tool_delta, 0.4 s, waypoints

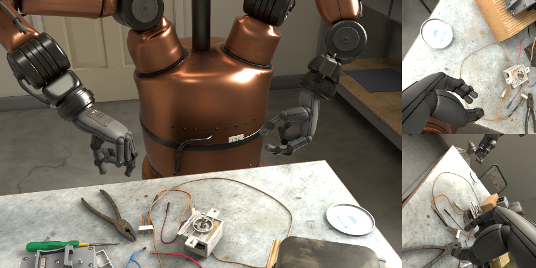R -150 423 590, 0 99 -15, 98 -3 -21, 20, tips 12 17 105, 13 62 106, 5 37 63, -8 34 56. L 122 396 643, -92 36 -15, -39 -88 29, 17, tips 13 -25 105, 20 -54 105, 5 -54 105, -8 -34 56. Camera 519, 0 51 86, 100 0 0

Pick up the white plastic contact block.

R475553536497497469501t500500500i500501500m500500500r500500500 L494506501475536465501t500501500i500500500m500500500r500500500
